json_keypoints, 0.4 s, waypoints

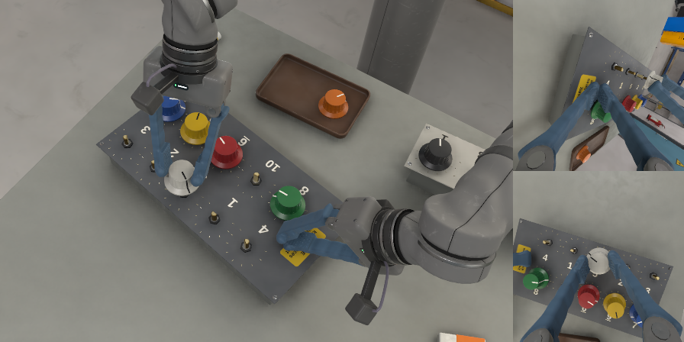R 749 -10 116, 34 12 -93, 34 -94 0, 33. L 721 154 65, 11 -70 -70, 11 -69 71, 0. Camera 1045 303 815, -43 -28 -86, -59 81 3
{"right": {"points": [707.6, -25.3, 227.8, 739.6, 14.5, 116.1, 757.5, -35.2, 116.0]}, "left": {"points": [707.8, 238.4, 149.2, 722.4, 146.9, 72.3, 720.3, 160.7, 58.1]}}

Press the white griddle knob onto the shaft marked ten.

{"right": {"points": [660.2, 42.3, 228.7, 704.5, 43.9, 116.7, 700.5, 24.3, 116.6]}, "left": {"points": [706.7, 237.7, 133.5, 721.0, 147.0, 55.5, 718.8, 161.1, 41.4]}}
